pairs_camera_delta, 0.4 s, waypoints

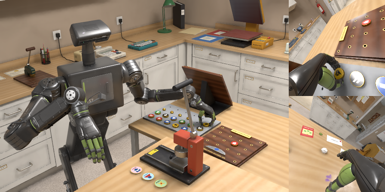R -186 207 1310, 4 91 40, 52 33 -79, 96, tips 15 -12 123, 21 106 124, 4 106 125, -13 107 122, -28 104 102. L 369 164 2070, 4 92 39, -100 0 8, 33, tips 15 -20 124, 24 -68 125, 6 -68 125, -10 -40 65, -21 -40 59. Base. Camera 1822, -4 -92 -40

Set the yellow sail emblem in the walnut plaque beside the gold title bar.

R: position x=+0 y=+0 z=+0 rotation rx=+0.0 ry=+0.0 rz=+0.1 thumb thumb_x=+0 thumb_y=+0 thumb_z=+0 | L: position x=+0 y=-3 z=+0 rotation rx=+0.0 ry=-0.1 rz=+0.0 grip=-16 thumb thumb_x=+1 thumb_y=-17 thumb_z=-3 index index_x=-1 index_y=+7 index_z=-1 middle middle_x=+0 middle_y=+6 middle_z=-2 ring ring_x=+0 ring_y=+0 ring_z=-5 little little_x=+1 little_y=-1 little_z=-4 | base forward=+0 left=+0 turn_left=+0.0
